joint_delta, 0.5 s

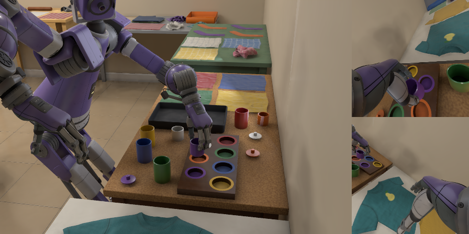R joints 49 141 -71 86 3 53 102, 228 -637 1119, 0 0 -100, 100 0 0, 96, tips 15 -12 123, 21 106 124, 4 106 125, -13 107 122. L joints 83 -5 -65 83 37 -75 23, 488 -209 913, 0 0 -100, -64 77 0, 43, tips 15 -15 125, 24 -73 125, 7 -73 125, -10 -43 56. Torso joints 426. Base. Camera 613 -1281 1541, -16 88 -44, 99 17 -2

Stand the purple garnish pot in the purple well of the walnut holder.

L558447387385546607552485t501486498i499507498m500507498r500500500 B500500500
